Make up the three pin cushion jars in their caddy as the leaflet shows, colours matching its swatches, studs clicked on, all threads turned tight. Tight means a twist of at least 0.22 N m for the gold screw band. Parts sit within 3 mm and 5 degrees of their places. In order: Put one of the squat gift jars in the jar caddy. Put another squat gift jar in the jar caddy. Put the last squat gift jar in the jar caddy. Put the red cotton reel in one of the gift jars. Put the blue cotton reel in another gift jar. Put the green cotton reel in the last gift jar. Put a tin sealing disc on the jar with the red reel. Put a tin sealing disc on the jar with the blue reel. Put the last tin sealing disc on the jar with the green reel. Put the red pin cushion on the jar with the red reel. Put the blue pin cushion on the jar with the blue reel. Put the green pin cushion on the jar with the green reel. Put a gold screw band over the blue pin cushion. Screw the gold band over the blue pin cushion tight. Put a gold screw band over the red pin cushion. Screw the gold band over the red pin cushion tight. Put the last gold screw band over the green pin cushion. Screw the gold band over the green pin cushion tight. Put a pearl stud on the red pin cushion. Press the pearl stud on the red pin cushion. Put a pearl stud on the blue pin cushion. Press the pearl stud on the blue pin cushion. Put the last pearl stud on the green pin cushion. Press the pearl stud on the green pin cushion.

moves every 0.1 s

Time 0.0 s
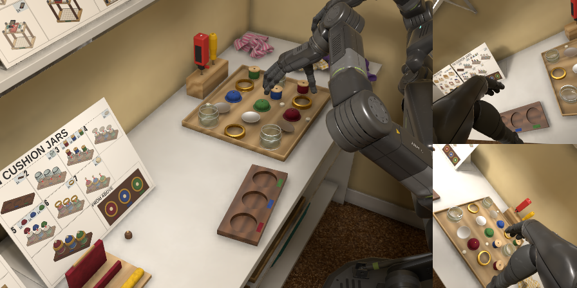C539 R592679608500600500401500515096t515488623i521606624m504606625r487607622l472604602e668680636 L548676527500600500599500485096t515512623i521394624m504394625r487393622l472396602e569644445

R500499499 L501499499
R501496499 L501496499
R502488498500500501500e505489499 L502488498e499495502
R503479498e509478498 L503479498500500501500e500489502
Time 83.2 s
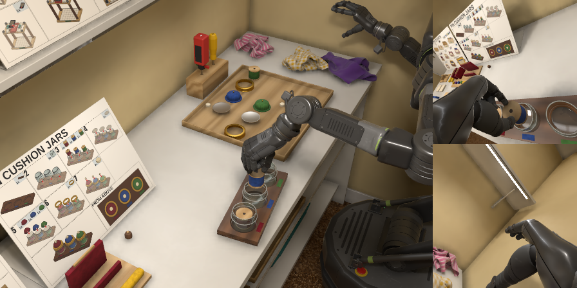C539 R618711698430541559457410511096t515488623i521606624m504606625r487607622l472604602e724748636 L527723501500600501600500510014t515474625i515435626m507456569r490459561l479460555e615675457

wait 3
L500499501
hold
L500499503
hold
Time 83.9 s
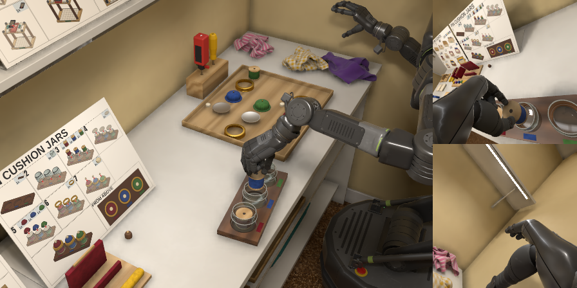C539 R618711698430541559457410511096t515488623i521606624m504606625r487607622l472604602e724748636 L527724500500600501599500510014t515474625i515435626m507456569r490459561l479460555e616675457

hold
hold
L500500502498500501500
L500502503497500501500
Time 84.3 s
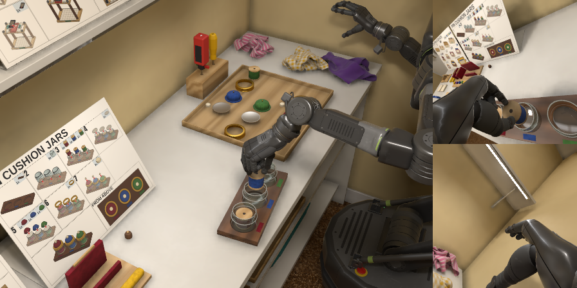C539 R618711698430541559457410511096t515488623i521606624m504606625r487607622l472604602e724748636 L527724500499600499599501510014t515474625i515435626m507456569r490459561l479460555e615675457

L500505504494501502500
L500506505493501502500
L500505504494500502500
L500505503495500502500
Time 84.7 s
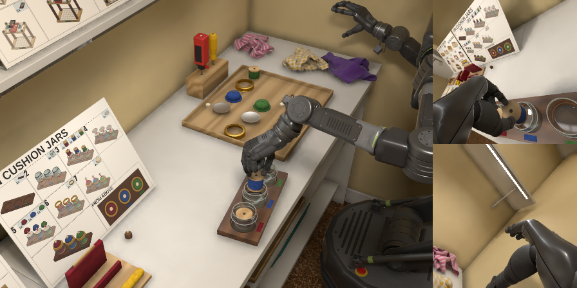C539 R618711698430541559457410511096t515488623i521606624m504606625r487607622l472604602e724748636 L527726501496600491599504509014t515474625i515435626m507456569r490459561l479460555e614675457

L500513502
L500522502
L499523501
L499520501
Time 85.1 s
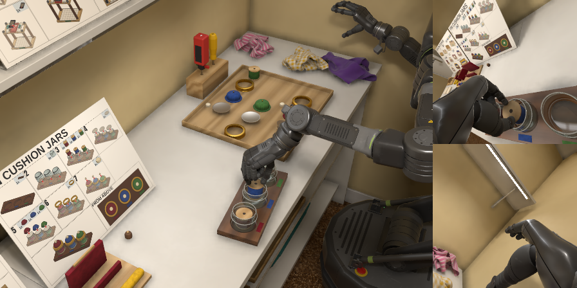C539 R618711698430541559457410511096t515488623i521606624m504606625r487607622l472604602e724748636 L526735501496599489599505509014t515474625i515435626m507456569r490459561l479460555e612674458

L500515501
L501511501
L500506501
L499504501m500500499
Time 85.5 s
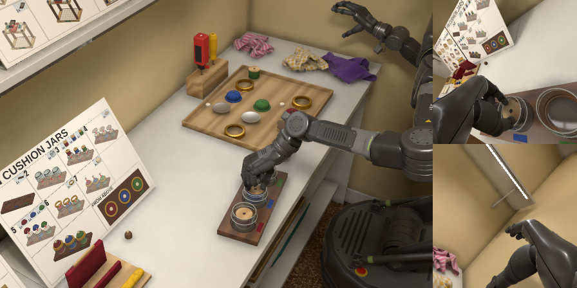C539 R618711698430541559457410511096t515488623i521606624m504606625r487607622l472604602e724748636 L527739501496599489599505509014t515474625i515435626m507456569r490459561l479460555e612674458

Lt501495499i501504499m499500500r500500501l500501501
Lt500497499i500501499m499501503r500500502l500501503
L500498501t500498500i500499500m500501504r500502503l501502503
Lm500501504r500501503l501501503
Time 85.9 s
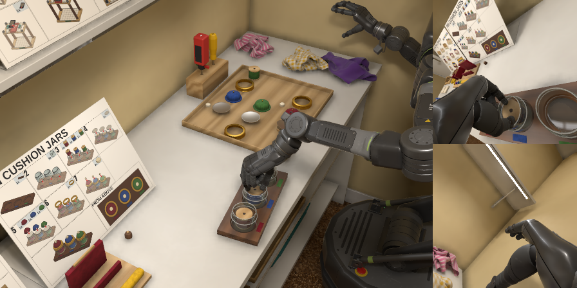C539 R618711698430541559457410511096t515488623i521606624m504606625r487607622l472604602e724748636 L527739501496599489599505509013t515473625i515434626m506457572r490460564l479461558e611674458

Lt500499500m500500502l500500502
Lm500499502r500500502
Lr500500501
hold
Lt500496500i500504500
Lt500494500i500506500
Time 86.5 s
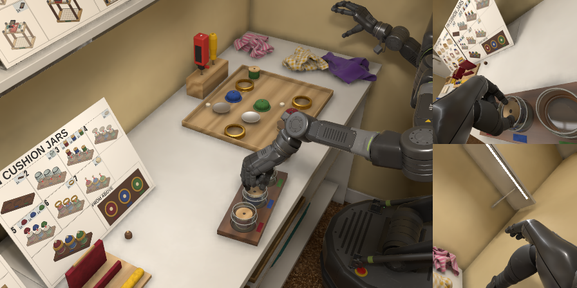C539 R618711698430541559457410511096t515488623i521606624m504606625r487607622l472604602e724748636 L527739501496599489599505509012t515472625i515434626m506456574r490460566l478461560e612674458

Li501507500
Lt500495500i501507500
Lt500495500i501507500
Lt500495500i501507500
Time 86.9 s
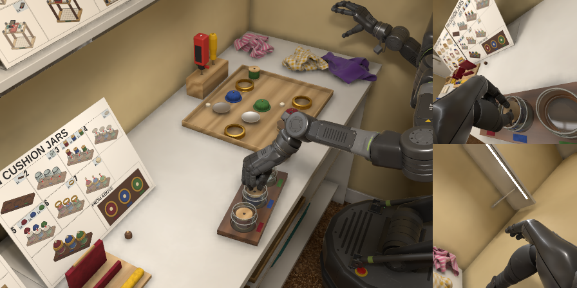C539 R618711698430541559457410511096t515488623i521606624m504606625r487607622l472604602e724748636 L527739501496599489599505509000t515465625i516443626m506456574r490460566l478461560e612674458

Lt500495500i501506499
Lt500495500
Lt500498499i500503499
Lt500495498i500506498m500500498r500499499l500500498
Li501506498m500500497r500500498l501500497
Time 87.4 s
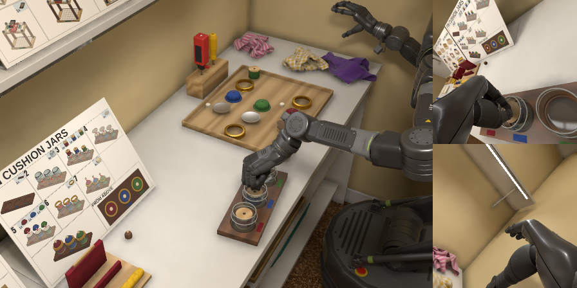C539 R618711698430541559457410511096t515488623i521606624m504606625r487607622l472604602e724748636 L527739501496599489599505509000t515461624i517449625m506456574r490460566l478461559e612674458

Lm500500497r500500497
Lm500500497r500500497l501499498
L499499501501500499500m500500497l500499498
L497499499506500497500r499499498
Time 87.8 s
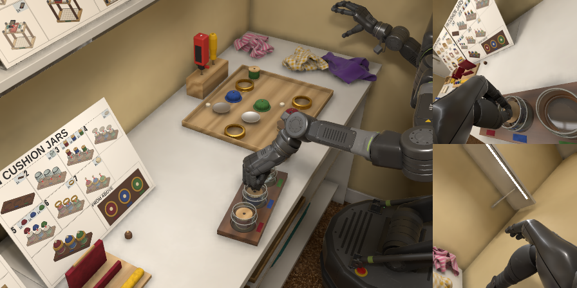C539 R618711698430541559457410511096t515488623i521606624m504606625r487607622l472604602e724748636 L527739501497600491600504509000t515460624i517449625m506456569r491460562l479460556e612674458

L495499496510500496500
L496502497508500497500m500500499
L499505500
L500505502t500496499
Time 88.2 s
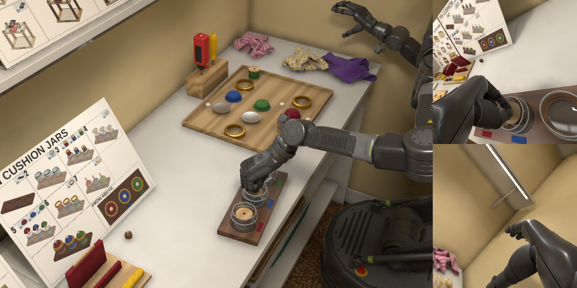C539 R618711698430541559457410511096t515488623i521606624m504606625r487607622l472604602e724748636 L526740500500600500600500509000t515460624i517449625m506456568r490459561l479460555e613674458

L501503503
hold
L501503502
L502503502
L502503503
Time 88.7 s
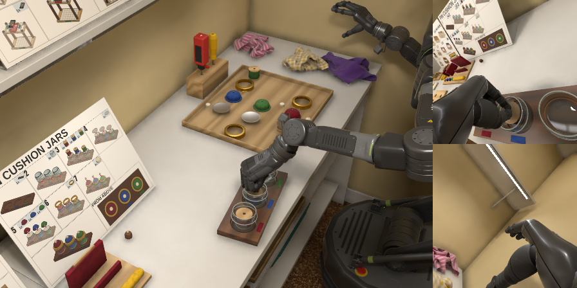C539 R618711698430541559457410511096t515488623i521606624m504606625r487607622l472604602e724748636 L526740501500600500600500509000t514460624i517449625m506456568r490459561l479460555e613674458

L502503503
L502503503
L502503503
L502503503
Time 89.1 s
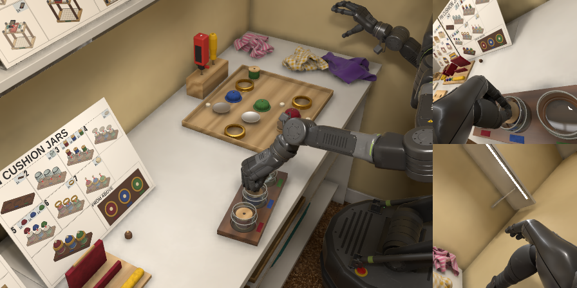C539 R618711698430541559457410511096t515488623i521606624m504606625r487607622l472604602e724748636 L526740501500600500600500509000t514460624i517449625m506456568r490459561l479460555e613674458

L502503502
L502503502
L503503502
L503503503
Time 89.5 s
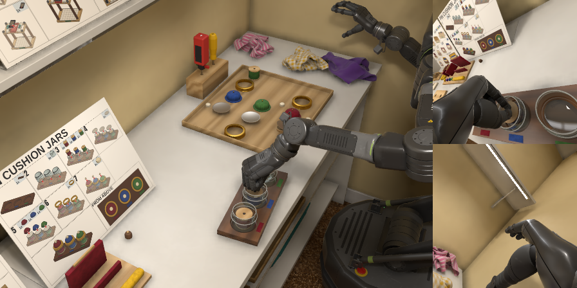C539 R618711698430541559457410511096t515488623i521606624m504606625r487607622l472604602e724748636 L527740502500600500600500509000t514459624i517449625m506456568r490459561l479460555e613674458

hold
L502502503
L502498502
L502494502
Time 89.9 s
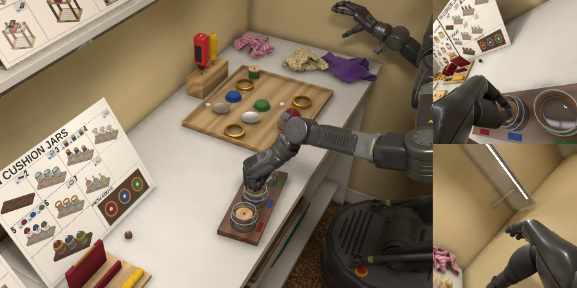C539 R618711698430541559457410511096t515488623i521606624m504606625r487607622l472604602e724748636 L528740502500600500600500509000t515460624i517449625m506456568r490459561l479460555e613674458

L500493501
hold
hold
hold
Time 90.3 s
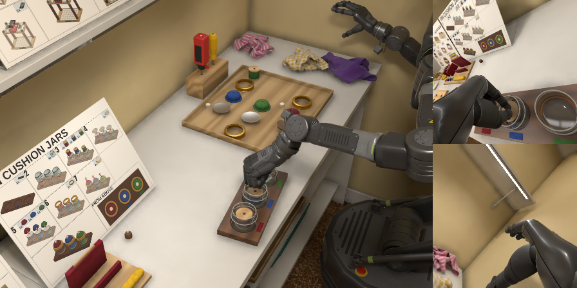C539 R618711698430541559457410511096t515488623i521606624m504606625r487607622l472604602e724748636 L528738502500600500600500509000t515460624i517449625m506456568r490459561l479460555e614674457

L499494501
L500488503
L500484509
L501484517
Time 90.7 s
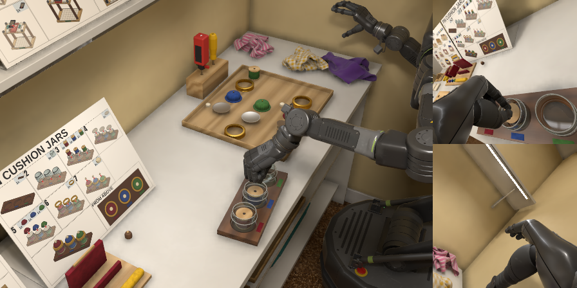C539 R618711698430541559457410511096t515488623i521606624m504606625r487607622l472604602e724748636 L528735503500600500600500509000t515460624i517449625m506456568r490459561l479460555e614674457

L501488534500502500500t501501499i500499500m500500501r500500501l500500501
L502493549500505500500t500510500i498489501m500501504r500500502l500500502
L502497557500510500500t500515500i498481501m500500505r500499503
L502499557500513499500t500514501i498484500m500500505r500500502l500500502
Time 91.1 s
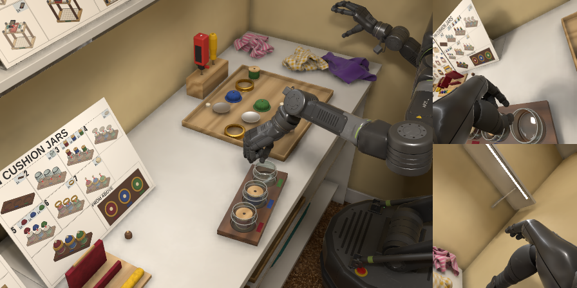C539 R618712698430541559457410511096t515488623i521606624m504606625r487607622l472604602e724748636 L528731523500600500600500500011t515471624i515435626m506456573r490459564l478460557e605673462

L503499557500514499500t500508500m500500502r500500502l500500502e468493519
L503499557500515500500e468491521
L503499556500515501500r500500502e469491524
L503500556500514500500r500501501l501501501
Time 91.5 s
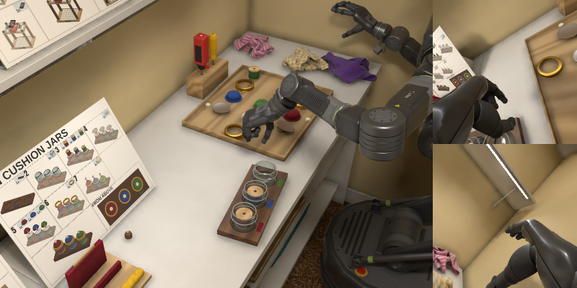C539 R618712698430541559457410511096t515488623i521606624m504606625r487607622l472604602e724748636 L530731547500600499598500478018t515476624i515430626m507457574r490459566l478460559e591670471

L503499557501514500500
L502499557501514500500
L503500557500515500500
L503499557500515500500
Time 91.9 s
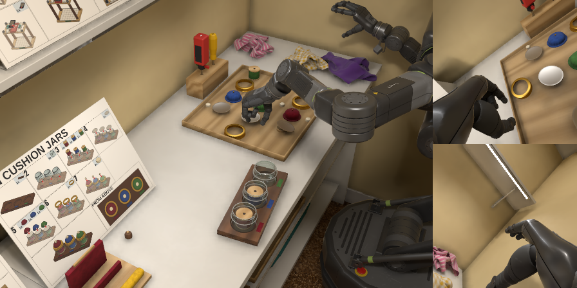C539 R618711698430541559457410511096t515488623i521606624m504606625r487607622l472604602e724748636 L531731567500600500592500461018t515476624i515430626m507457574r490460566l479461560e579668484

L503499556500514500500e475494539
L503499556500514500500e478493539
L503499556500514500500e480496541
L503499556501514500500e482499544
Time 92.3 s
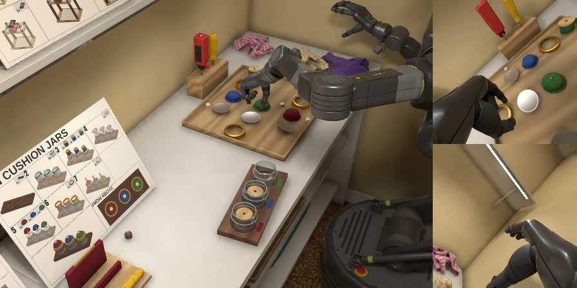C539 R618712698430541559457410511096t515488623i521606624m504606625r487607622l472604602e724747636 L532731594501600499581499441018t515476624i515430626m507457574r490460566l479461560e569666501

L503500555501512500500e485500544
L503498556501509501500e487500548
L503499556500505501500e490499549
L503500556
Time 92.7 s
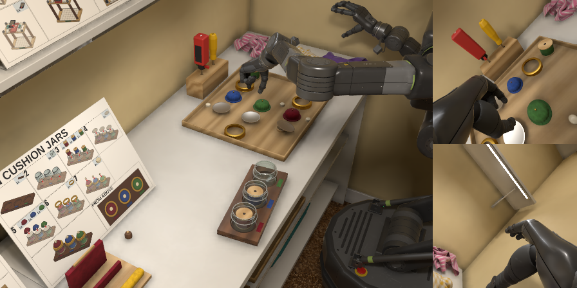C539 R618712698430541559457410511096t515488623i521606624m504606625r487607622l472604602e724748636 L533731617500600499573499432018t515476624i515430626m507457574r490460566l479461560e563666521

L503499555
L504499556501500500500
L503498555
L503498555
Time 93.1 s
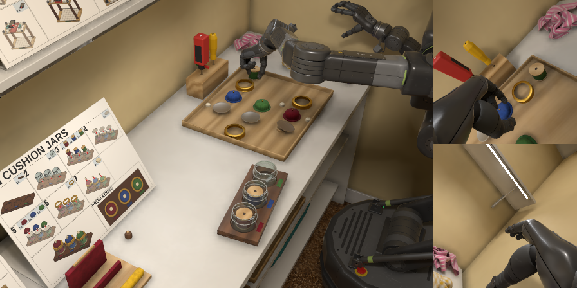C539 R618712698430541559457411511096t515488623i521606624m504606625r487607622l472604602e724747636 L534731637501600500573499432018t515476624i515430626m507457574r490460566l479461560e562667544

L503499555
L503499555
L503499550
L503499544
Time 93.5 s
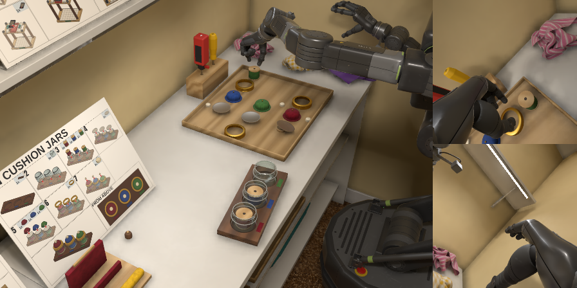C539 R618712698430541559457411511096t515488623i521606624m504606625r487607622l472604602e724747636 L535731662501600500573499432018t515476624i515430626m507457574r490460566l479461560e569670567

L502499533
L500498521
L499499509
hold
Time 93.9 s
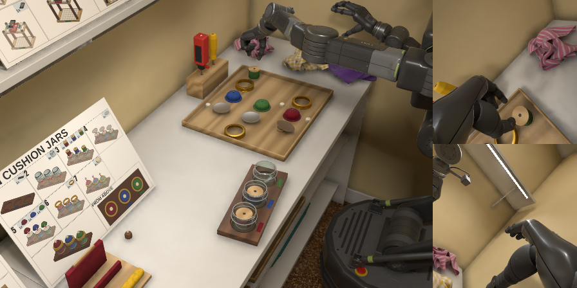C539 R618712698430541559457410511096t515488623i521606624m504606625r487607622l472604602e724747636 L535731671501600500574499432018t515476624i515430626m507457574r490460566l479461560e575673578

hold
hold
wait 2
L500498498
L500498497
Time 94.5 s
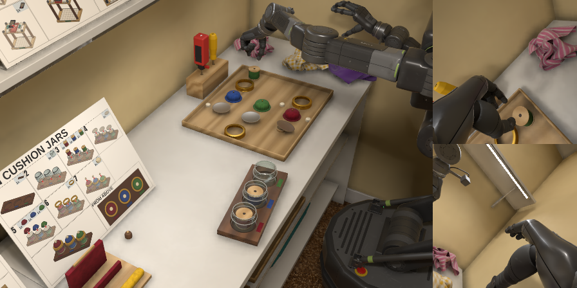C539 R618712698430541559457410511096t515488623i521606624m504606625r487607622l472604602e724747636 L535731671500600500574500432018t515476624i515430626m507457574r490460566l479461560e575673578

hold
hold
hold
L501511499e500513500
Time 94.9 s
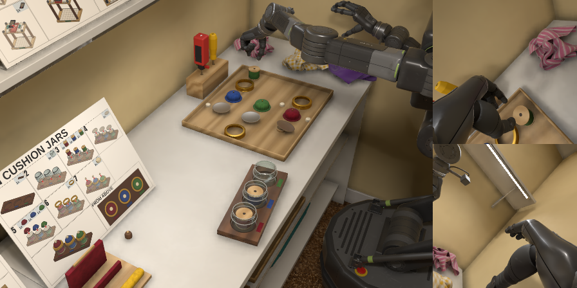C539 R618712698430541559457410511096t515488623i521606624m504606625r487607622l472604602e724747636 L535731670500600500574500432018t515476624i515430626m507457574r490460566l479461560e574673578

L502522498e500522499
L501526498e502521500
L500520498e502513501
L501514499e502509502
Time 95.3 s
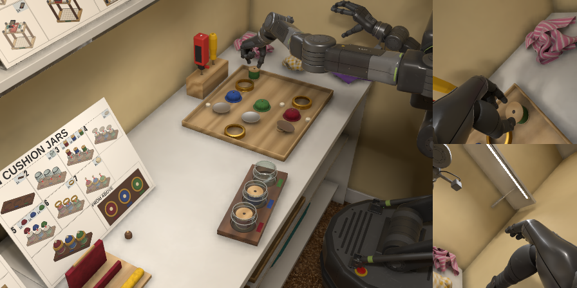C539 R618712698430541559457410511096t515488623i521606624m504606625r487607622l472604602e724747636 L536740670500600500574500432018t515476624i515430626m507457574r490460566l479461560e575680578

L501509499
L500503499
L500501499
hold
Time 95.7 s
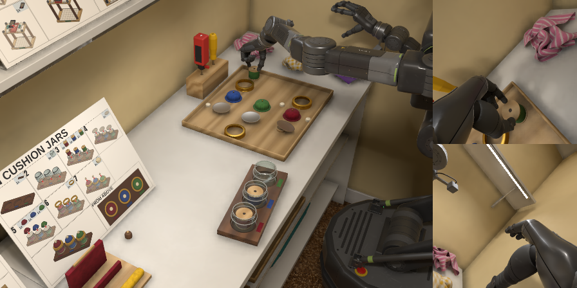C539 R618712698430541559457410511096t515488623i521606624m504606625r487607622l472604602e724747636 L536743670500600500574500432018t515476624i515430626m507457574r490460566l479461560e575682578

hold
L500499499
L500498499t500498500i500504500
Lt500495500i500506500
Li500506500
Lt500496500i500505500
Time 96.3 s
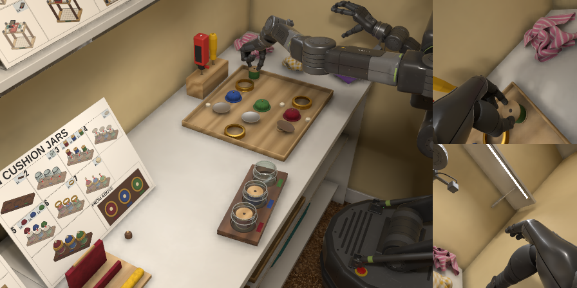C539 R618712698430541559457410511096t515488623i521606624m504606625r487607622l472604602e724748636 L536742670500600500574500432014t515474624i515434626m507457574r490460566l479461560e575681578

Lt500498500i500504499
Lt500496499i501506498m500500498r500499498l500500498
Lm500500497r500500497
Lm500500497r500500497l500500497
Lm500500497r500500497
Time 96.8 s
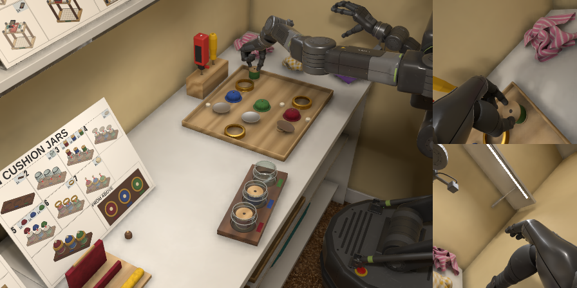C539 R618712698430541559457410511096t515488623i521606624m504606625r487607622l472604602e724748636 L536742670500600500574500432014t515474625i515435626m507456571r490460563l479461557e575681578

hold
Lm500500498r500499498l500499499
hold
L500498499
L500495499
L500489499
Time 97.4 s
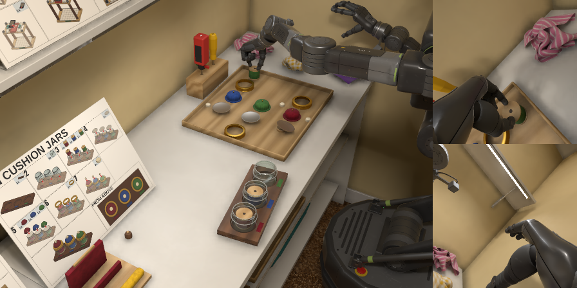C539 R618712698430541559457410511096t515488623i521606624m504606625r487607622l472604602e724748636 L536741670500600500574500432014t515474625i515435626m507456568r490459561l478460555e575681578

L500482499
L500469497
L500459493
L499458479
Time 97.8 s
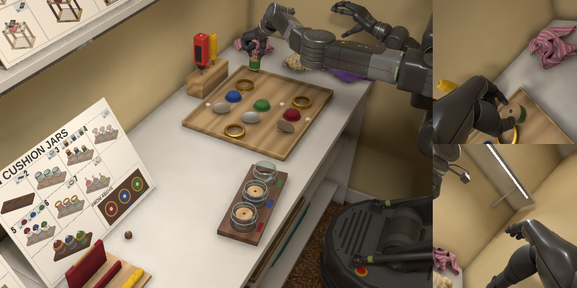C539 R618712698430541559457410511096t515488623i521606624m504606625r487607622l472604602e724748636 L536728668500600500574500432014t515474625i515435626m507456568r490459561l478460555e573675575

L500467464
L499480451
L500492445
L500499442
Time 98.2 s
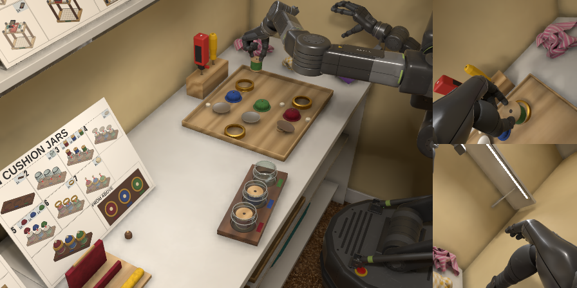C539 R618712698430541559457410511096t515488623i521606624m504606625r487607622l472604602e724747636 L536721651500600500574501432014t515474625i515435625m507456568r490459561l478460555e565668556

L500500442
L499500442
L500500442
L500500443499498499500
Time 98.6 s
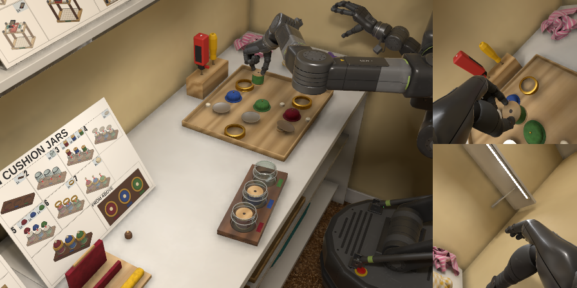C539 R618712698430541559457410511096t515488623i521606624m504606625r487607622l472604602e724747636 L536721625500600501574501433014t515474625i515435625m507456568r490459561l478460555e562667532

L500500443499496499500
L499500443499494500500
L499500442500493500500
L500500443500493499500
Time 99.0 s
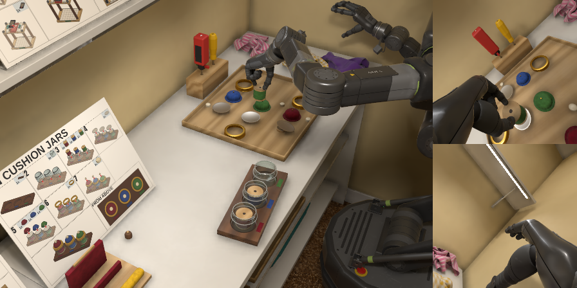C539 R618712698430541559457410511096t515488623i521606624m504606625r487607622l472604602e724747636 L536721601499600501580501439014t515474625i515435625m507456568r490459561l478460555e565668510

L500500444500493499500
L500500444499493500500
L499500444499493500500
L499499445499493499500
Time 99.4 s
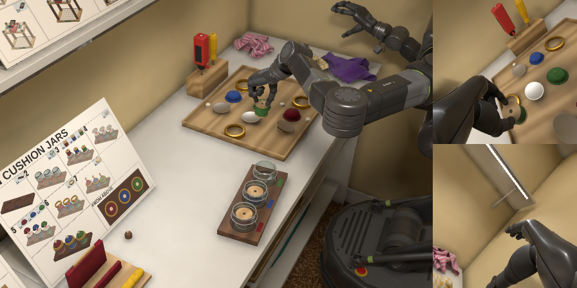C539 R618712698430541559457410511096t515488623i521606624m504606625r487607622l472604602e724747636 L536722577500600500585501448014t515474625i515435625m507456568r490459561l478460555e575669490

L499499445499493499500
L500499445499493500500
L500500444500492500500
L500500444500492500500
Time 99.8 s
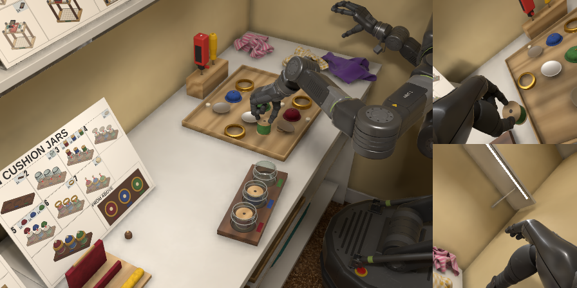C539 R618711698430541559457410511096t515488623i521606624m504606625r487607622l472604602e724747636 L536722554500600500591500457014t515474625i515435625m507456568r490459561l478460555e589671473

L499500445500493500500
L499499446499493500500
L499499447499493499500
L499500454499495499500
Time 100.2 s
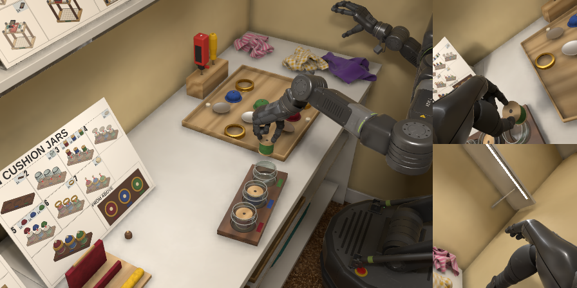C539 R618711698430541559457410511096t515488623i521606624m504606625r487607622l472604602e724747636 L536722531500600500594500467014t515474625i515435625m507456568r490459561l478460555e605672461

L499501464500497500500
L499503477e517504491
L499504487e510504495
L499502495e504502497
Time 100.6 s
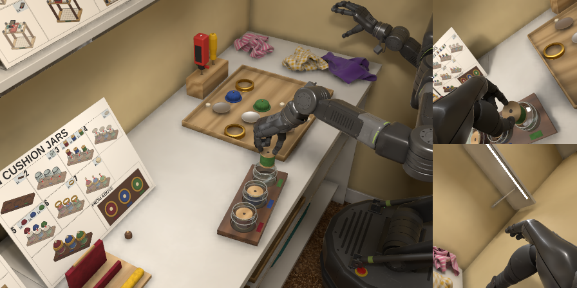C539 R618711698430541559457410511096t515488623i521606624m504606625r487607622l472604602e724748636 L536723521500600500595500468014t515474625i515435625m507456568r490459561l478460555e614673457

Le501501499
hold
hold
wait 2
L500500503
